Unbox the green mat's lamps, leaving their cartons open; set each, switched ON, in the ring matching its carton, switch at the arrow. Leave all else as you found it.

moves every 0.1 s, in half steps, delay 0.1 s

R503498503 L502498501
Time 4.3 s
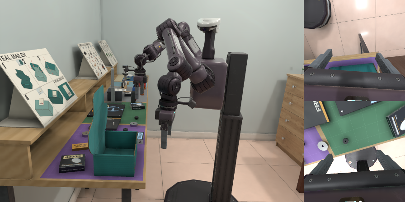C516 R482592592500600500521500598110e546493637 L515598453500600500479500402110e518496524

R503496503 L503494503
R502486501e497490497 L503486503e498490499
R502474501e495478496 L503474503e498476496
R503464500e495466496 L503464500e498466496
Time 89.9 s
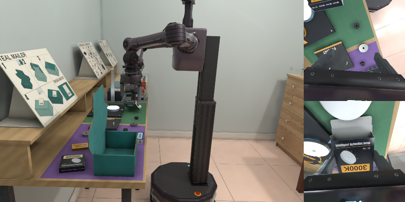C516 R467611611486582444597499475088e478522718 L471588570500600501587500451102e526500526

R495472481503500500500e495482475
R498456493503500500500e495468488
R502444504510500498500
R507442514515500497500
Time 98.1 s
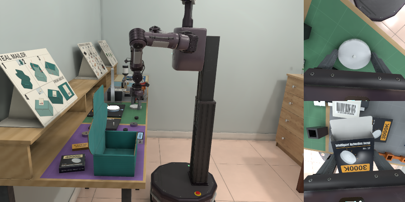C516 R472590705500600500471500596088e506496765 L474624639496600507553508415083e481506577

L501498498500500500497
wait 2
L503484500
L503466500
L501444498
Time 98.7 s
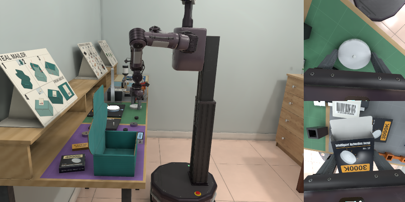C516 R472590705500600500471500596088e506496765 L474622639496600507553508415083e481504577

L500428497500496500500e510450488
L497426495501484498500
L495434493503470497500
L489450491501452496500
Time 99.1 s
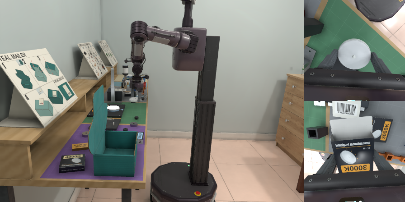C516 R472590706500600500471500596088e506496765 L474607638496600507560508420083e484495572

L483464489501438496500
L480474486504430495500
L479482485504424495500
L478486482502422494500
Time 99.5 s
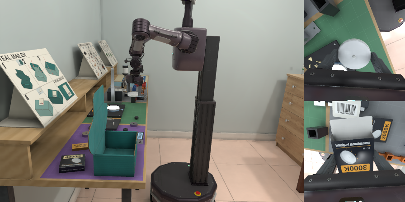C516 R472590705500600500471500596088e506496765 L469600636496600507591507458083e486495567

L477490484502424494500
L474494484502424494500
L474496481502424494500e502514491
L476498482504424495500e503510490
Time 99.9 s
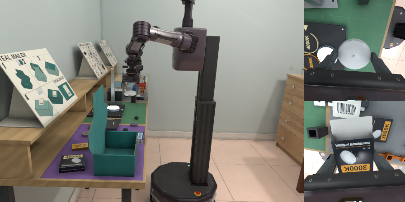C516 R472590705500600500471500596088e506496765 L463598633497600507599502517083e487498563

L474498481504424495500
L474498481502424494500
L476498482502422494500
L474500481501422496500
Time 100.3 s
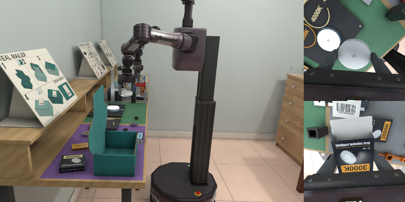C516 R472590705500600500471500596088e506496765 L457598629497600507572497569083e487501561

L473500483501424496500
L476498482502424494500
L476498482502424494500
L474498481502424494500e499510502
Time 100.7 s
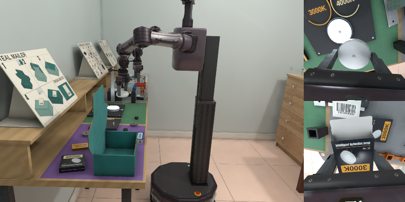C516 R472590705500600500471500596088e506496765 L451598625497600507521494598083e488505559

L474498481502424494500
L474498481501424496500
L476500482501424496500e496496507
L474498484502424494500e495496509
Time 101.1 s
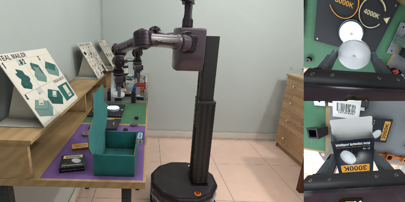C516 R472590705500600500471500596088e506496766 L445598621498600507462493592083e488506559

L473496483502424494500e495504509
L476500482501422493500e494500511
L476500482502422494500e494496513
L474498481501424496500
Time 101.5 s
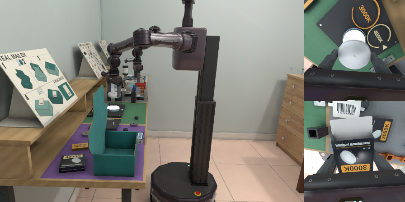C516 R472591705500600500471500596088e506496765 L438598617499600507417495555083e487506560

L474496481499424494500e494502511
L476498482501424493500e492500516
L474496484502424494500e493504515
Re495500496 L474500484502424494500e493502515
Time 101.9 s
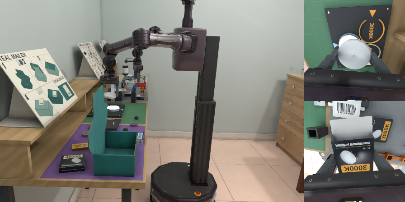C516 R472590705500600500471500596088e506495765 L432598613499600507400499499083e486506562

L476502482499424494500e492504516
L476500482499424494500e492512516
L476502485502422494500e491516514
L479510485502422494500e492516516
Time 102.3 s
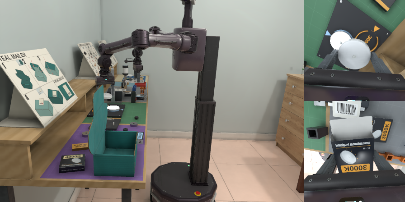C516 R472590705500600500471500596088e506496766 L426598610499600508418504443083e485508564

L482514485499424494500e489512519
L482518488499424494500e488514524
L483522489501426493500
L486528489501432496500
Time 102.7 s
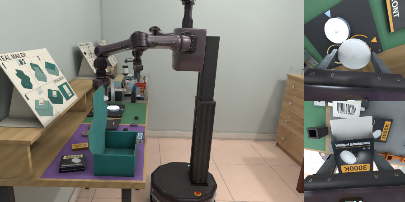C516 R472590705500600500471500596088e506496766 L421602607500600508464507407083e483512568

L489534488500442497500
L494540492500458497500
L498544496501476498500
L500538497500488500500
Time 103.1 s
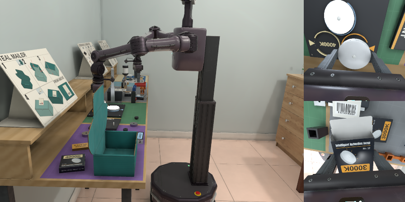C516 R472590705500600500471500596088e506496766 L418611605500600508503508400083e483519571

L501526498
L504512501
hold
hold
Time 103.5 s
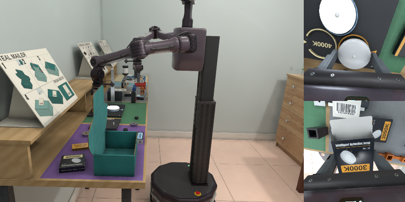C516 R472590705500600500471500596088e506496766 L418616605500600508506508400083e483521572

hold
L503504500
L503510503
L503516503
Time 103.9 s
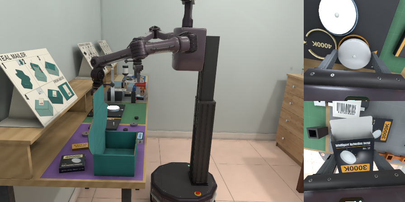C516 R472590705500600500471500596088e506496766 L418617605499600508506508400083e483522573

L503518503
L504514501
L503510500
hold
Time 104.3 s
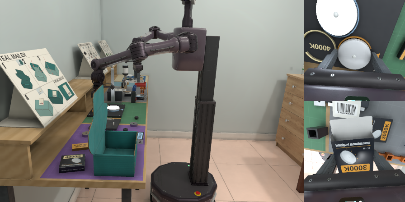C516 R472590705500600500471500596088e506496766 L418621606500600508506508400083e482524574

hold
hold
L507498498
hold
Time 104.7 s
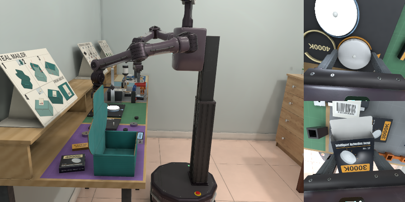C516 R472590705500600500471500596088e506496766 L418621606499600508506508400083e483524574

L510498498
L511498499
L513498497
L513498497
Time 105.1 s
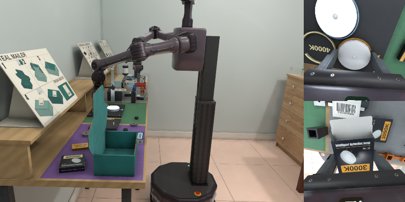C516 R472591705500600500471500596088e506496766 L419621606499600508506508400083e483524572

hold
L507500498500500497510
L505500497500500497506
hold
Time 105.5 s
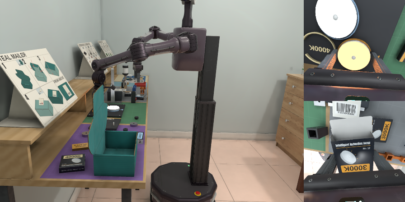C516 R472590705500600500471500596088e506496766 L419621606499600508506508401083e483524572

L507498495
hold
hold
hold
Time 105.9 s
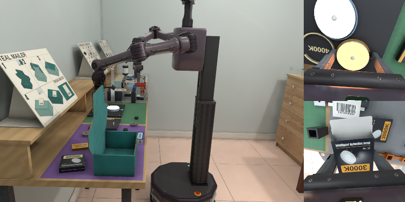C516 R472590705500600500471500596088e506496766 L419621605500600508506508400089e483524572

hold
hold
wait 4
R492502506 L503496500
R479504513 L503492500
